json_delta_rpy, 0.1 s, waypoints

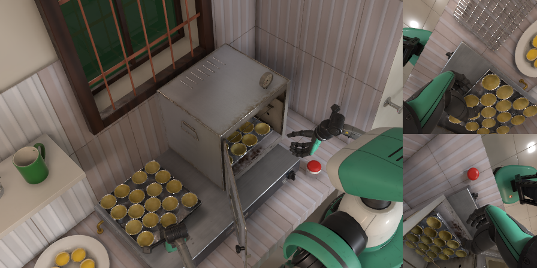R 441 -259 1071, 86 39 -34, -30 -15 -94, 37, tips 15 21 124, 21 73 125, 4 73 125, -12 73 122, -28 75 109. L 546 340 1000, 87 -20 -46, 44 -10 89, 46, tips 15 -16 124, 21 -77 125, 4 -78 125, -12 -79 122, -27 -80 109. Camera -191 694 2464, 50 -40 -76, -69 -72 -8

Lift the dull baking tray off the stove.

{"right": {"position": {"x": -0.2, "y": 0.1, "z": 0.3}, "rotation": {"roll": -0.1, "pitch": 0.0, "yaw": -0.3}, "thumb": {"thumb_x": -0.6, "thumb_y": -0.8, "thumb_z": 0.1}, "index": {"index_x": 0.0, "index_y": 0.1, "index_z": 0.0}, "middle": {"middle_x": 0.1, "middle_y": 0.6, "middle_z": -0.1}, "ring": {"ring_x": -0.3, "ring_y": 0.7, "ring_z": -0.6}, "little": {"little_x": -0.7, "little_y": -0.6, "little_z": -0.2}}, "left": {"position": {"x": 2.0, "y": -2.3, "z": -13.3}, "rotation": {"roll": 0.5, "pitch": 1.0, "yaw": 0.0}, "thumb": {"thumb_x": 0.1, "thumb_y": 0.4, "thumb_z": 0.0}, "index": {"index_x": 0.0, "index_y": -0.2, "index_z": 0.0}, "middle": {"middle_x": 0.0, "middle_y": -0.5, "middle_z": -0.6}, "ring": {"ring_x": 0.0, "ring_y": 0.2, "ring_z": 0.0}, "little": {"little_x": 0.1, "little_y": -0.1, "little_z": 0.2}}}
